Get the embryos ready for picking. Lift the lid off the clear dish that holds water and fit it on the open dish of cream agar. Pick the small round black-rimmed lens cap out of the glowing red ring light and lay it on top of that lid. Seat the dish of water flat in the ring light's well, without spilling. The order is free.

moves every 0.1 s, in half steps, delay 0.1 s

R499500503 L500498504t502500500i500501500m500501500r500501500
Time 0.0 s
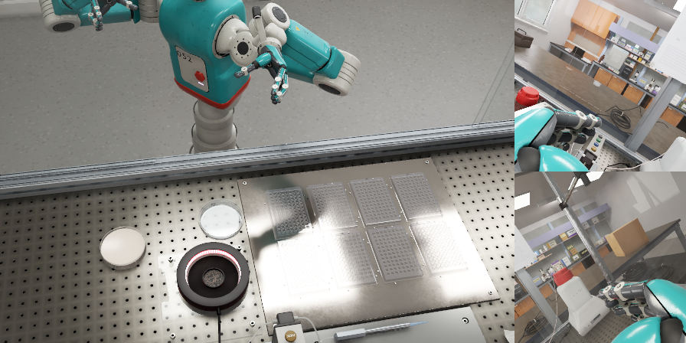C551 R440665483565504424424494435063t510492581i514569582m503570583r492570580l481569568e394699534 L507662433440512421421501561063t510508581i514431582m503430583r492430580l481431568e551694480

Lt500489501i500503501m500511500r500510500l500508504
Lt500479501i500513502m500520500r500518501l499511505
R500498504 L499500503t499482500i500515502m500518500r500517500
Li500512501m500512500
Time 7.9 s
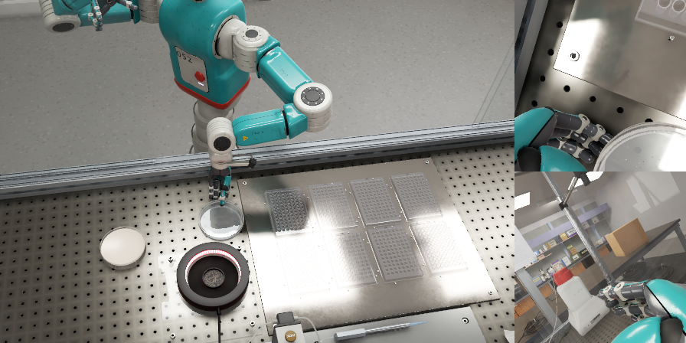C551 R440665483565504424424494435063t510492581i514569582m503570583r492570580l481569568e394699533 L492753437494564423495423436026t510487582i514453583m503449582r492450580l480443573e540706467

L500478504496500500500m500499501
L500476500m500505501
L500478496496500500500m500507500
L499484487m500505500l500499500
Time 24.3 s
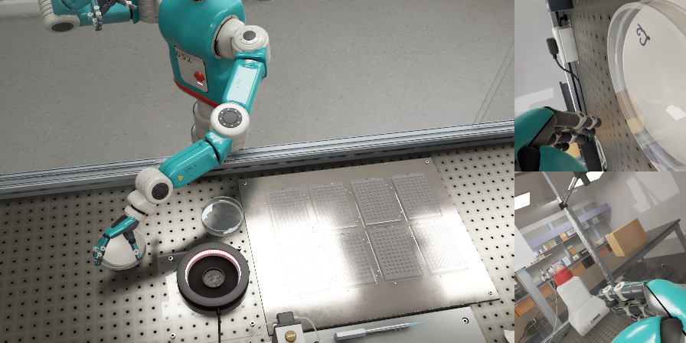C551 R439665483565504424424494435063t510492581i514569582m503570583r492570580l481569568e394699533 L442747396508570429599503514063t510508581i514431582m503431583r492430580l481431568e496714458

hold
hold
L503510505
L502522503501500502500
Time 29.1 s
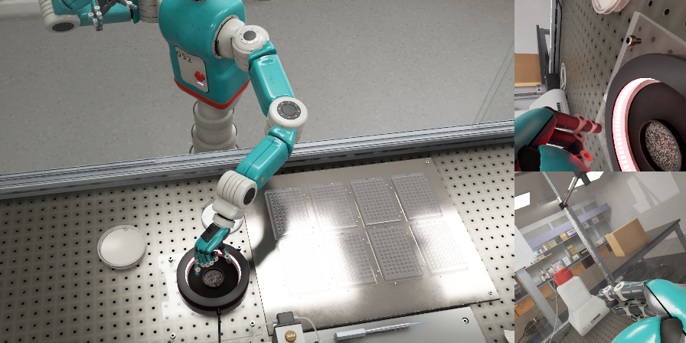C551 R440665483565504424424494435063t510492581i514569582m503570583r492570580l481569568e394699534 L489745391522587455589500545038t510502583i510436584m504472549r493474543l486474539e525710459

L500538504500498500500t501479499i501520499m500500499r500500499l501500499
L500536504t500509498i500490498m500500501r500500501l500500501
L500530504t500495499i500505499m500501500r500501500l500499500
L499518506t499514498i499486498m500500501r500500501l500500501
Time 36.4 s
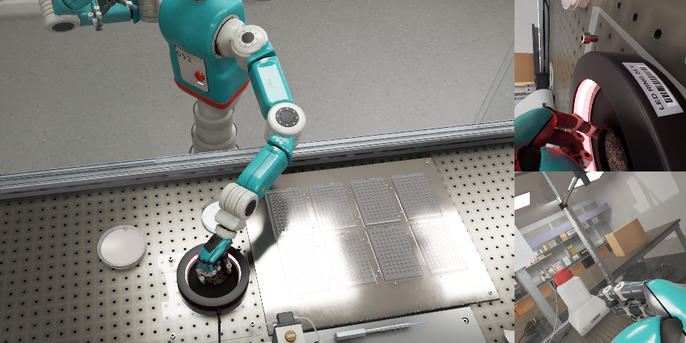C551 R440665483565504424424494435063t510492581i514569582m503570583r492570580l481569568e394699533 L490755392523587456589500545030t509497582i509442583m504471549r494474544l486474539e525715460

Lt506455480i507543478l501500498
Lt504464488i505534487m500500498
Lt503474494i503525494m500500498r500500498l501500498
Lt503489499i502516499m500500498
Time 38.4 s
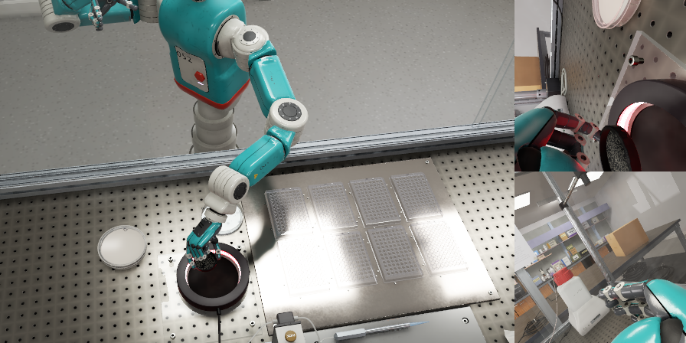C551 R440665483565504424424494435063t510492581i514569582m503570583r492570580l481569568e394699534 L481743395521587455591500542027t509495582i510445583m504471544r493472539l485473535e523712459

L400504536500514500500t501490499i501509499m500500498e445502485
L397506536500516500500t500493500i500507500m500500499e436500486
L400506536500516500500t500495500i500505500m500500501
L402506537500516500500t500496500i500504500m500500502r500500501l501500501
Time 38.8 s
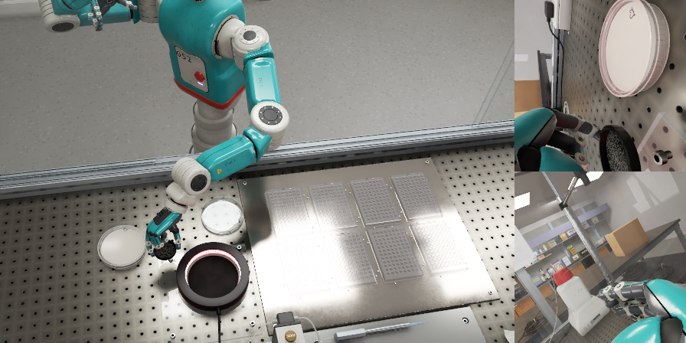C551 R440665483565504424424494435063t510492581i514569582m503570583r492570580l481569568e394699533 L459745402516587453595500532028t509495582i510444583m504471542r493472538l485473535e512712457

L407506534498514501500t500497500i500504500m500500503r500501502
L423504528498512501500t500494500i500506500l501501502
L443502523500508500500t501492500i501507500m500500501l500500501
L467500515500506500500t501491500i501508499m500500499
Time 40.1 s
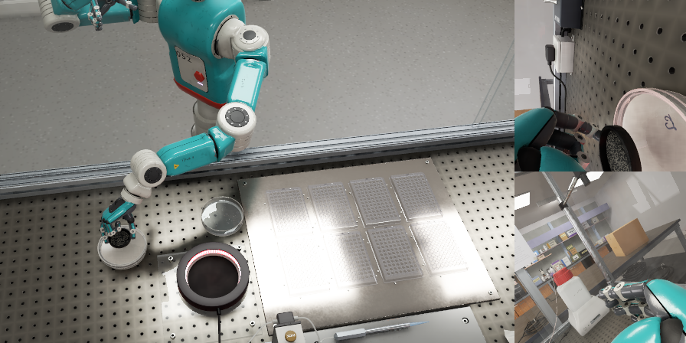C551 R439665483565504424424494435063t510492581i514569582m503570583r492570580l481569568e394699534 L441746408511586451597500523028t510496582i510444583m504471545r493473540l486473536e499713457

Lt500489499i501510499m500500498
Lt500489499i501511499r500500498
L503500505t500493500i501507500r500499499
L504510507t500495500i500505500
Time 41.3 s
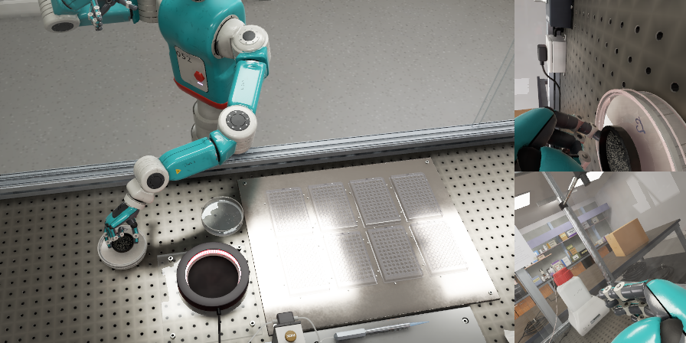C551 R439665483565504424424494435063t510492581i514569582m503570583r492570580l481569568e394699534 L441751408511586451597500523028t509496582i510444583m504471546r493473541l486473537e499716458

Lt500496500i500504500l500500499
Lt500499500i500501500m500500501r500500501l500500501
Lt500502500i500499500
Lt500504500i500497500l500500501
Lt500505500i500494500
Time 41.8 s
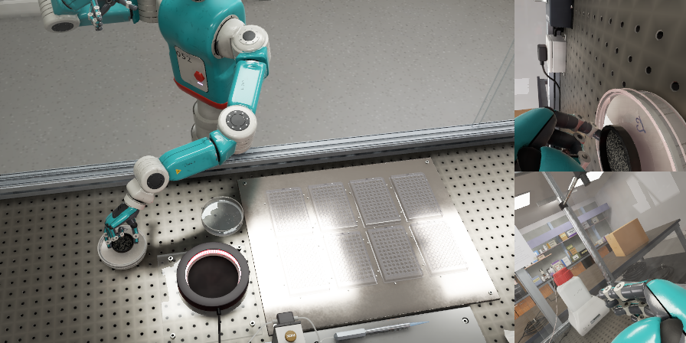C551 R439665483565504424424494435063t510492581i514569582m503570583r492570580l481569568e394699534 L441751408511586451597500523030t509497582i510443583m504471546r494473541l486473537e499716458

Lt500506500i500492500m500500501r500500501l500500501
Lm500500502
Li500498500r500500501
Lr500500501
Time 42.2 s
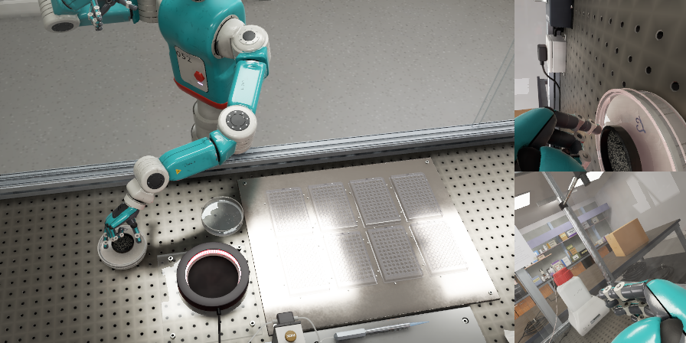C551 R439665483565504424424494435063t510492581i514569582m503570583r492570580l481569568e394699534 L441751408511586451597500523041t509503582i510435583m504471548r494473543l486474539e499716458

Lm500500501l500501501
hold
L503492505
L506480506
L516462511500498500500
L535452518500496500500
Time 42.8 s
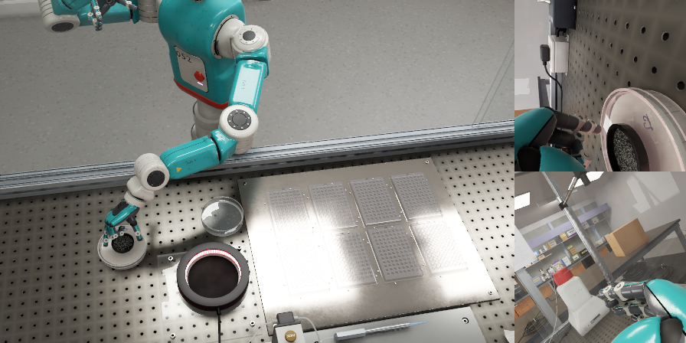C551 R439665483565504424424494435063t510492581i514569582m503570583r492570580l481569568e394699534 L442749408511587451597500523041t509503582i510435583m504471549r494473543l486474539e500715457

L564464530504490502500
L588486541507486503500
L600498545509484503500
L600502545509484503500e596488524
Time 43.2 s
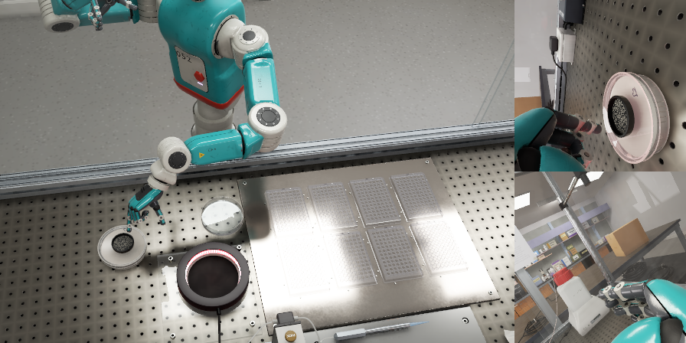C551 R440665483565504424424494435063t510492581i514569582m503570583r492570580l481569568e394699534 L459743416514588455595501532041t509503582i510435583m504471549r494473543l486474539e520712458

L600502545508484502500
L600502545508484502500
L599502546508484505500
L595502543508484505500
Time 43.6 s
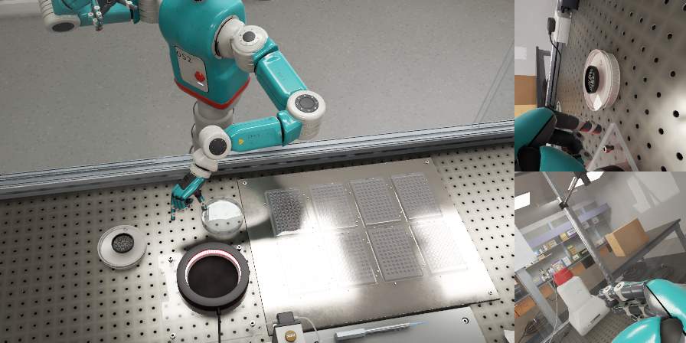C551 R440665483565504424424494435063t510492581i514569582m503570583r492570580l481569568e394699533 L480743425516591462591501542041t509503582i510435583m504471549r494473543l486474539e540709467

L578500535507486503500
L554500525506490501500
L526500514
hold
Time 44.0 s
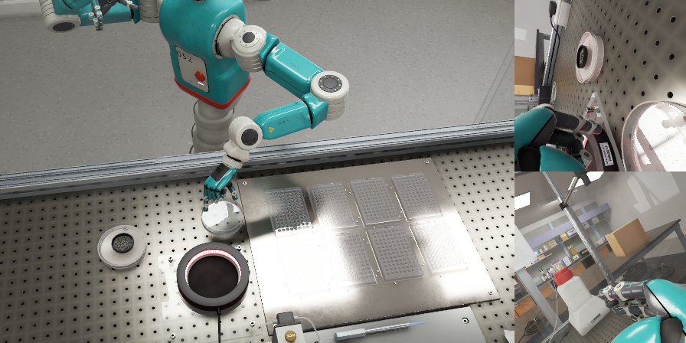C551 R440665483565504424424494435063t510492581i514569582m503570583r492570580l481569568e394699533 L492744430517593466587501549041t509503582i510435583m504471549r494473543l486474539e548705474

hold
hold
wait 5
Li501499500m500500504r500501501
Lt501502500i502498500m499497517r500502511l501501505
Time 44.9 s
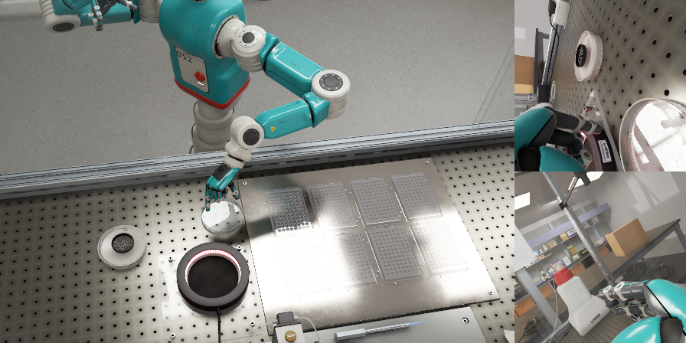C551 R440665483565504424424494435063t510492581i514569582m503570583r492570580l481569568e394699533 L492744430518593467587501549041t509503582i510435583m504471550r494473543l486474539e549705475

Lt501503499i503496499m498481529r499492527l501498519
Lt500504499i503497499m498465528r498472535l498481531
Lm499467515r498456524l493463525
Lm500477504r499468510l495460509
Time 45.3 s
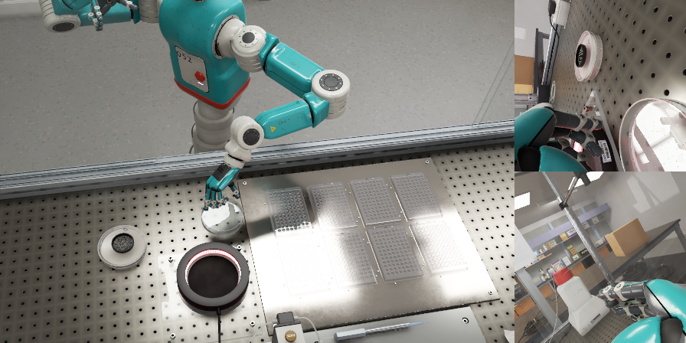C551 R440665483565504424424494435063t510492581i514569582m503570583r492570580l481569568e394699533 L492744430518593467587501549057t510507581i513433583m502447582r492458577l484467567e549705475

Lm501489500r500481500l498478498
Li500497499r500493499l501491496
L499502503t500495501i500502500m500503500r500501499l501498499
L499516503t500489502m500504500
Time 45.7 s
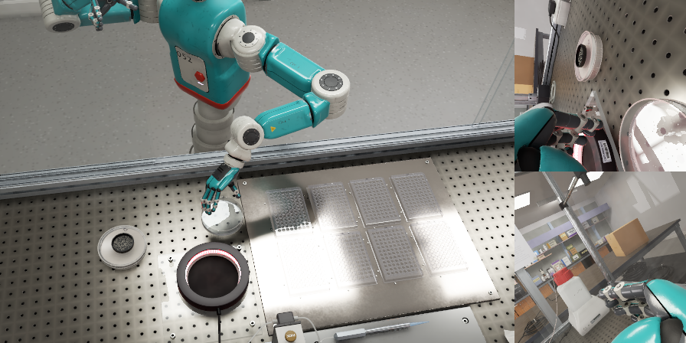C551 R440665483565504424424494435063t510492581i514569582m503570583r492570580l481569568e394699533 L492744430517593467587501549063t510508581i514433583m503431583r492431580l482436570e549705475

L501530502t501472501i500511502m500508500
L501540502t500493501i500499500m500502500
L499540503t500508499i500495498m500499500
L499532503i500493498
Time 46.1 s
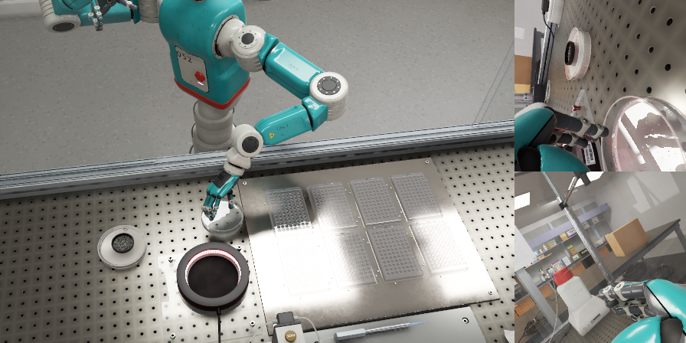C551 R440665483565504424424494435063t510492581i514569582m503570583r492570580l481569568e394699533 L492751430517593467587501549042t510491584i514440585m503437583r492435580l482435570e548706475

L499522503
L499510503t500503499
Li500497499
hold
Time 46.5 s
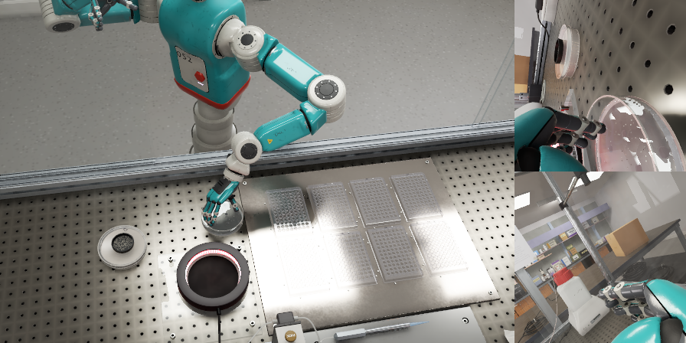C551 R440665483565504424424494435063t510492581i514569582m503570583r492570580l481569568e394699533 L492755430517593467587501549057t510503582i513438584m503435583r492435580l482435570e547707474

hold
hold
hold
hold
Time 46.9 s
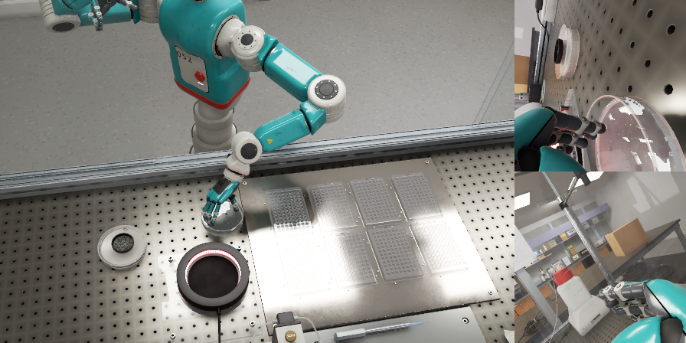C551 R440665483565504424424494435063t510492581i514569582m503570583r492570580l481569568e394699533 L492755430517593467587501549057t510503582i513438584m503435583r492435580l482435570e547707474

hold
hold
hold
Lt500503500i500494498m500495500
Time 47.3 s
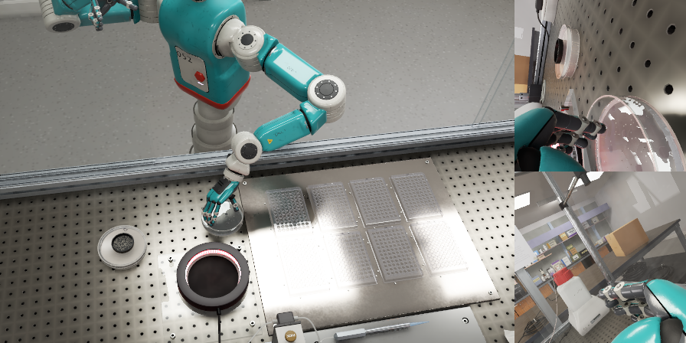C551 R440665483565504424424494435063t510492581i514569582m503570583r492570580l481569568e394699533 L492755430517593467587501549057t510503582i513438584m503435583r492435580l482435570e547707474

Lt499509498i501487496m500490500
hold
Lt499509496m500491498
Lt499515493i501493497m500486495
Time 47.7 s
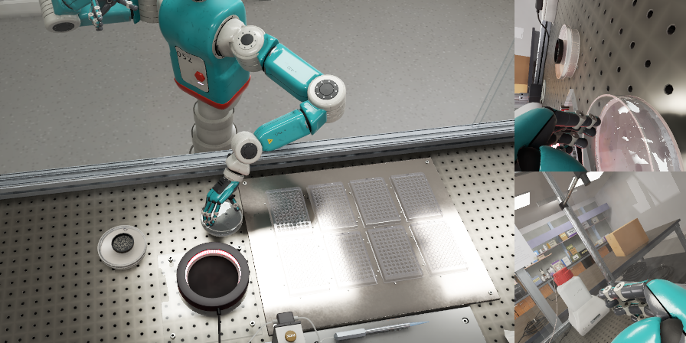C551 R440665483565504424424494435063t510492581i514569582m503570583r492570580l481569568e394699533 L492755430517593467587501549063t509505582i514429582m503430584r492435580l482435570e547707474

Lt499518491i501490495m500482493
Lt498518491i501489494m499479491
Lt495519490i501489494
Lt492520486i501489493m498479490
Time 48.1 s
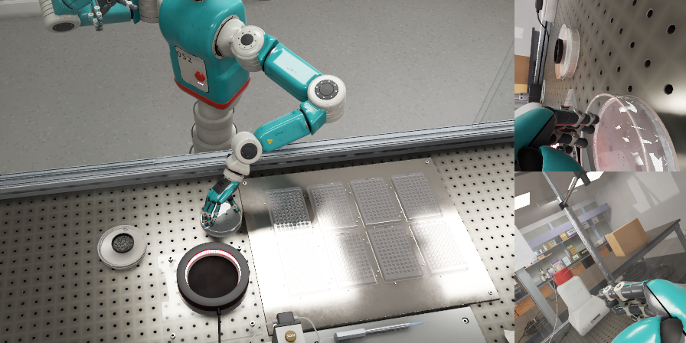C551 R440665483565504424424494435063t510492581i514569582m503570583r492570580l481569568e394699533 L492755430517593467587501549063t506502582i514427580m503427583r492435580l482435570e547707474

hold
hold
hold
hold
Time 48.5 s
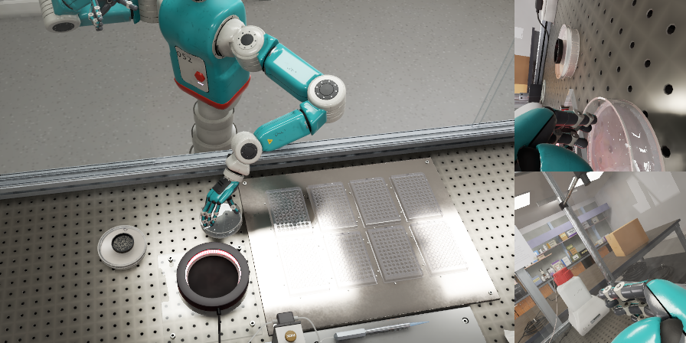C551 R440665483565504424424494435063t510492581i514569582m503570583r492570580l481569568e394699533 L492755430518593467587501549063t498500580i513426580m502424582r492435580l482435570e547707474

hold
hold
hold
hold
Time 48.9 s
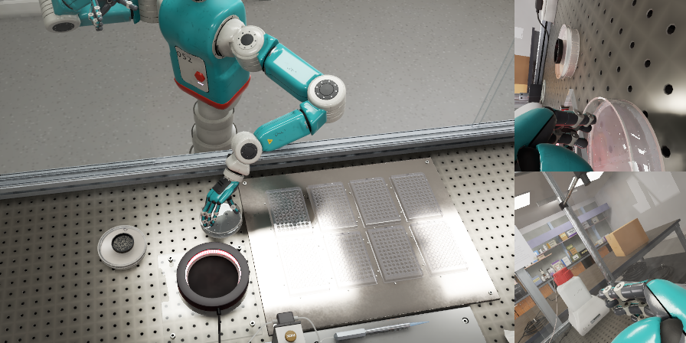C551 R440665483565504424424494435063t510492581i514569582m503570583r492570580l481569568e394699533 L492755430518593467587501549063t499500580i513426580m502424582r492435580l482435570e547707474

hold
hold
hold
hold
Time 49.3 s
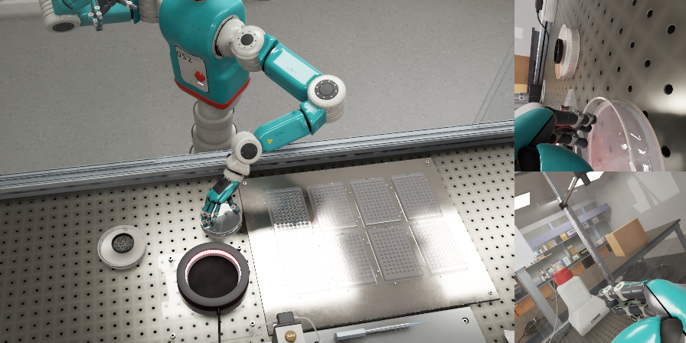C551 R440665483565504424424494435063t510492581i514569582m503570583r492570580l481569568e394699533 L492755430518593467587501549063t499499580i513426580m502424582r492435580l482435570e547707474

hold
hold
hold
hold
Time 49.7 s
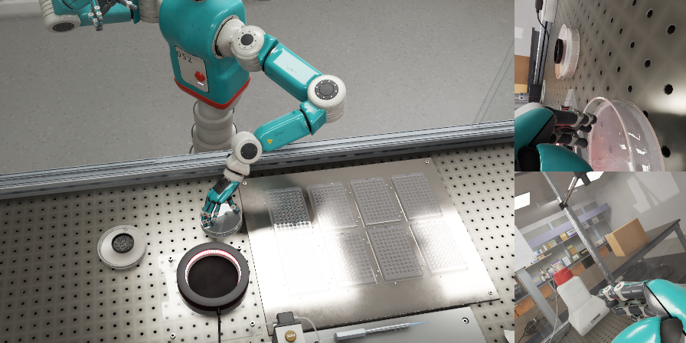C551 R440665483565504424424494435063t510492581i514569582m503570583r492570580l481569568e394699533 L492755430518593467587501549063t499499580i513426580m502424582r492435580l482435570e547707474

hold
hold
hold
hold
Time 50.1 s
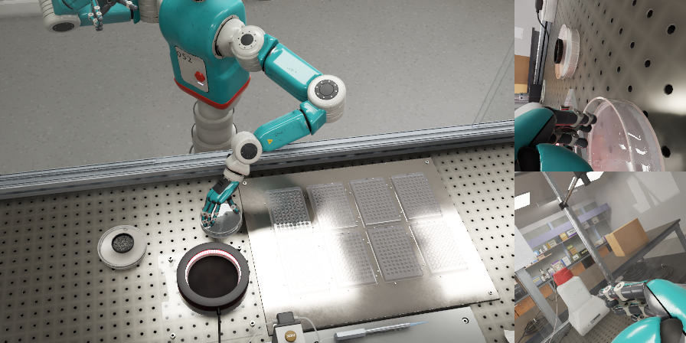C551 R440665483565504424424494435063t510492581i514569582m503570583r492570580l481569568e394699533 L492755430518593467587501549063t499499580i513426580m502424582r492435580l482435570e547707474

hold
hold
hold
hold
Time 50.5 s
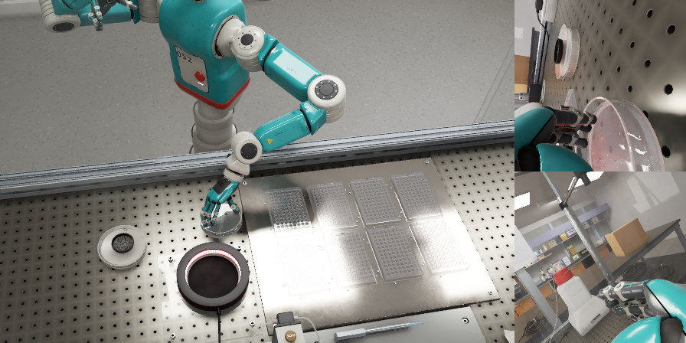C551 R440665483565504424424494435063t510492581i514569582m503570583r492570580l481569568e394699533 L492755430518593467587501549063t499499580i513426580m502424582r492435580l482435570e547707474

hold
hold
hold
hold
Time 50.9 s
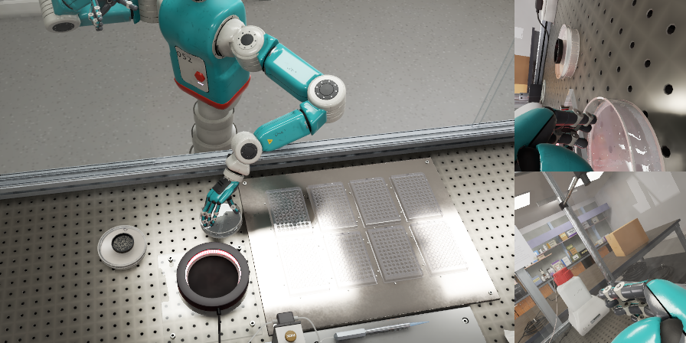C551 R440665483565504424424494435063t510492581i514569582m503570583r492570580l481569568e394699533 L492755430518593467587501549063t499499580i513426580m502424582r492435580l482435570e547707474

hold
hold
hold
hold
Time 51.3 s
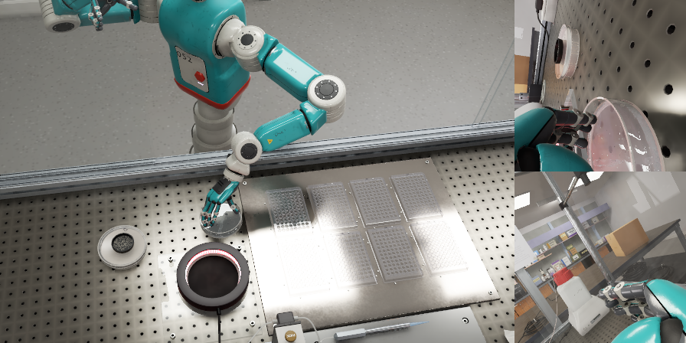C551 R440665483565504424424494435063t510492581i514569582m503570583r492570580l481569568e394699533 L492755430518593467587501549063t499499580i513426580m502424582r492435580l482435570e547707474

hold
hold
hold
hold
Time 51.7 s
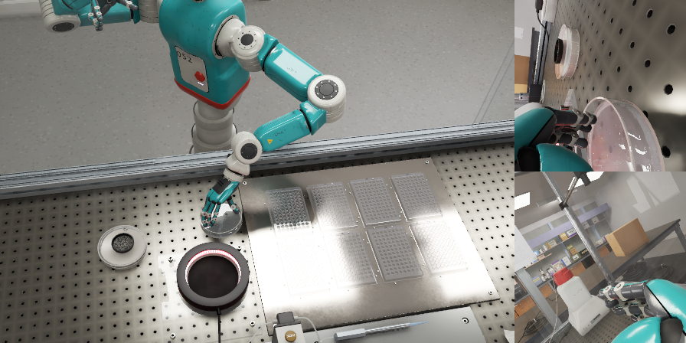C551 R440665483565504424424494435063t510492581i514569582m503570583r492570580l481569568e394699533 L492755430518593467587501549063t499499580i513426580m502424582r492435580l482435570e547707474

hold
hold
hold
hold
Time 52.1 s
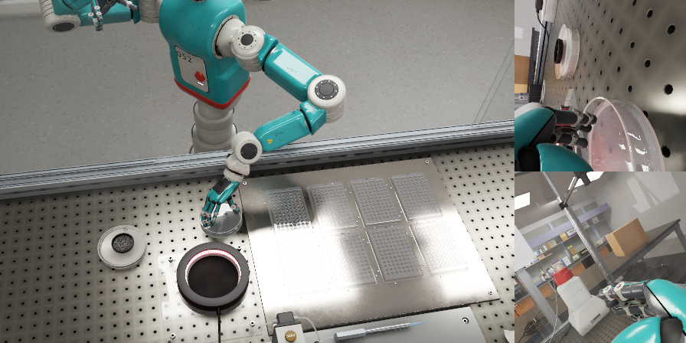C551 R440665483565504424424494435063t510492581i514569582m503570583r492570580l481569568e394699533 L492755430518593467587501549063t499499580i513426580m502424582r492435580l482435570e547707474

hold
hold
hold
hold
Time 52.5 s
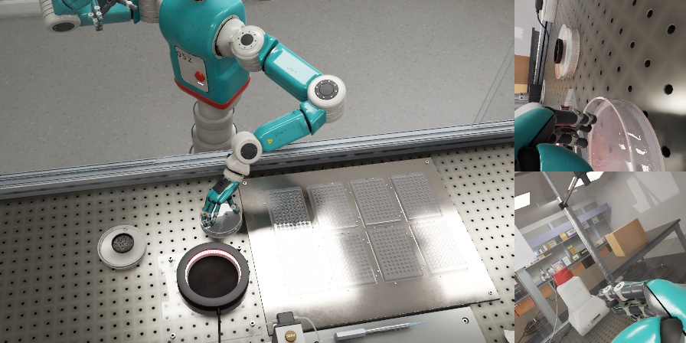C551 R440665483565504424424494435063t510492581i514569582m503570583r492570580l481569568e394699533 L492755430517593467587501549063t499499580i513426580m502424582r492435580l482435570e547707474

hold
L500488504499500503500
L500474504500500507500
L501466497501500509500
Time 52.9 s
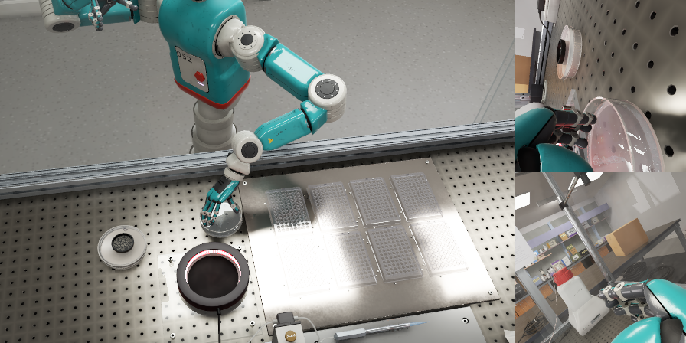C551 R440665483565504424424494435063t510492581i514569582m503570583r492570580l481569568e394699533 L492753430516593467587502549063t499499580i513426580m502424582r492435580l482435570e548707474

L500464486500500507500
L498470471500500507500
L497476459
L495486448
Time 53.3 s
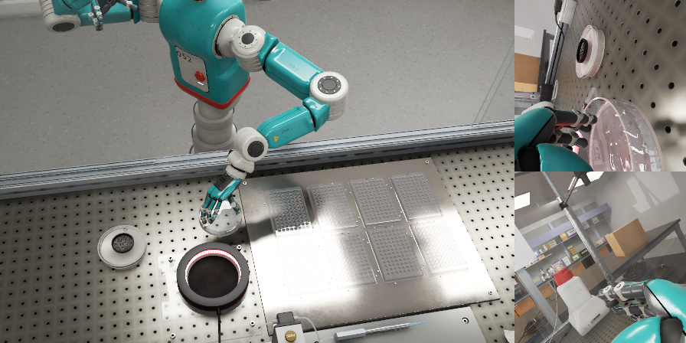C551 R440665483565504424424494435063t510492581i514569582m503570583r492570580l481569568e394699533 L492747425511594467587507549063t499499580i513426580m501424582r492435580l482435570e548706474

L494494442
L494500439
L495500441
L495498441
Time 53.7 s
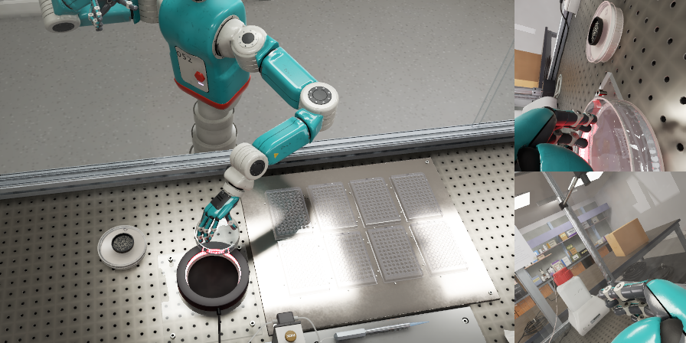C551 R440665483565504424424494435063t510492581i514569582m503570583r492570580l481569568e394699533 L491746412511594468587507549063t499499580i513426580m501424582r492435580l482435570e542708469

L495498441
L496498443
L494498447e444504472
L496500457
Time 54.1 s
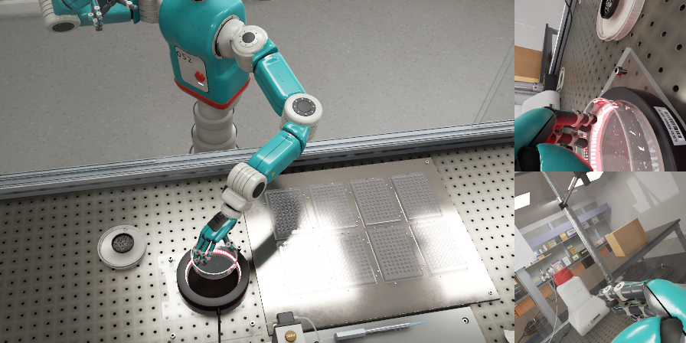C551 R440665483565504424424494435063t510492581i514569582m503570583r492570580l481569568e394699534 L490747398511594468587507548063t499499580i513426580m501424582r492435580l482435570e530711462

L497498469
L500498486
hold
hold
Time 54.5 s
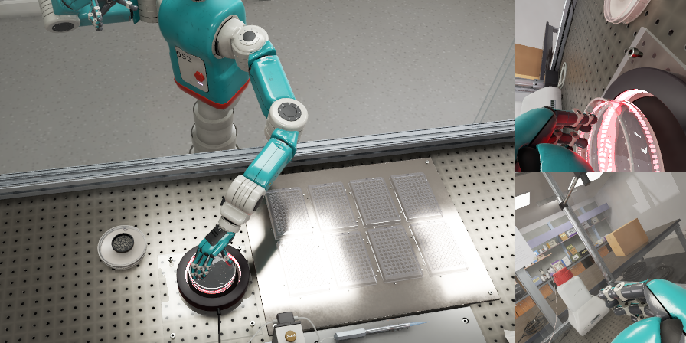C551 R440665483565504424424494435063t510492581i514569582m503570583r492570580l481569568e394699534 L489747393511594467587507548063t499499580i513426580m501424582r492435580l482435570e525711460

hold
hold
hold
L499498506
